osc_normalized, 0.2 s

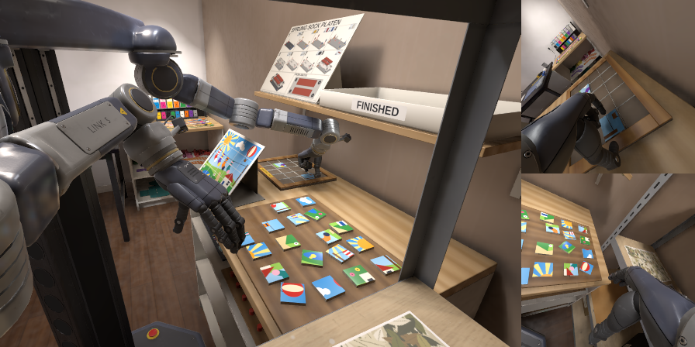R 343 -80 174, 0 0 -100, 100 0 0, 96, tips 15 -12 123, 21 106 124, 4 106 125, -13 107 122, -28 104 102. L 475 596 29, 0 0 -100, 60 -80 0, 36, tips 15 -11 112, 15 -82 112, 6 -44 69, -10 -40 61, -21 -40 54. Base. Camera 535 -444 458, -23 89 -39, 97 26 1

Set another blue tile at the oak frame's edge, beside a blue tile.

[0.000, 0.000, 0.000, 0.000, 0.000, 0.000, -1.00, 0.000, 0.000, 0.000, 0.000, 0.000, 0.000, 0.000, 0.000, 0.000, 0.000, 0.000, 0.000, 0.000, 0.000, 0.000, 0.090, -0.185, 0.026, 0.000, 0.000, -0.156, 0.24, 0.000, 0.000, 0.000, 0.000, 0.000, 0.000, 0.000, 0.000, 0.010, -0.001, -0.001, 0.009, -0.003, -0.004, 0.020, 0.000, 0.000, 0.000]
